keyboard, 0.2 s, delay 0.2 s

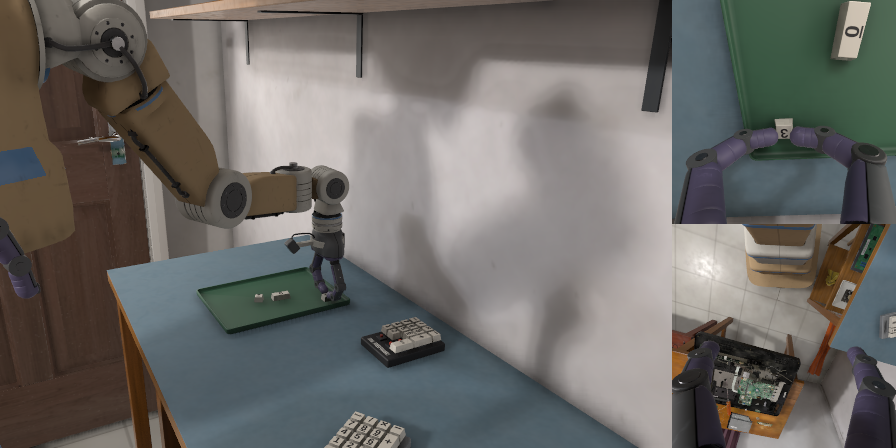R -292 179 355, 0 100 0, 72 0 69, 126, tips 0 -74 146, 0 74 147. L -17 504 1063, 0 100 0, -48 0 88, 10, tips 0 14 130, 0 -13 130. Base. Camera 514, 0 31 95, 100 0 0

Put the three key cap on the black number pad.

L> d6 r18 s10 x10 thumb 0 -2 -1 index 0 2 -1
